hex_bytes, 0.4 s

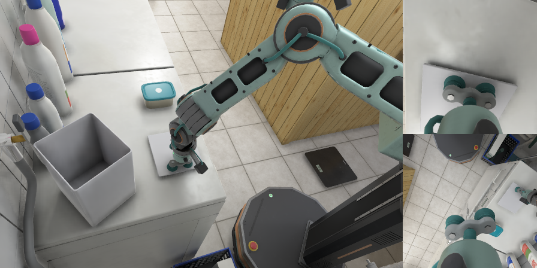R 269 336 606, 0 100 0, -45 0 -89, 40. L 41 693 409, 0 100 2, -94 0 -33, 0. Camera 698, 12 78 61, 99 -15 0

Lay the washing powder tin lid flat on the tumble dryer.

80080080080080080000080080080081481981E000
